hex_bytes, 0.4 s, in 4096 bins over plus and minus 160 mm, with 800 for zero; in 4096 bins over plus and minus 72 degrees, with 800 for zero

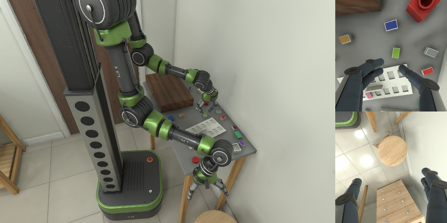R 177 812 381, 22 97 -14, 97 -20 9, 126, tips 0 -75 146, 12 74 147, -12 74 147. L 247 835 906, -5 100 -1, 98 5 19, 32, tips 0 25 146, 12 -24 147, -12 -24 147. Base. Camera 1700, 1 68 73, 100 -2 0

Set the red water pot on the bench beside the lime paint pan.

80080080080080080000080080080080080080080080080087283886F80580081FBED800800800800800800800800800800800800
